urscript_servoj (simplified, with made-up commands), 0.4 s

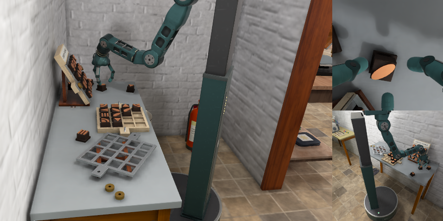R joints 3 17 89 -16 -72 -161, 524 -59 59, -7 -5 -100, -92 39 4, 61, tips 0 -39 152, 34 19 152, -33 19 152. Torso joints 733. Base. Camera -288 1398 637, 25 -88 -41, -94 -32 9
servoj([0.0481, 0.3010, 1.5555, -0.2844, -1.2604, -2.8128])
rq_move(150)
set_thumb([0.000, -0.039, 0.152])
set_index([0.034, 0.019, 0.152])
set_middle([-0.033, 0.019, 0.152])
set_torso([0.733])
set_base([0.000, 0.000, 0.0000])

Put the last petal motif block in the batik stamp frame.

servoj([0.0466, 0.3003, 1.4678, -0.2894, -1.1730, -2.7933])
rq_move(176)
set_thumb([0.000, -0.034, 0.152])
set_index([0.030, 0.017, 0.153])
set_middle([-0.029, 0.017, 0.152])
set_base([0.000, 0.000, -0.0004])
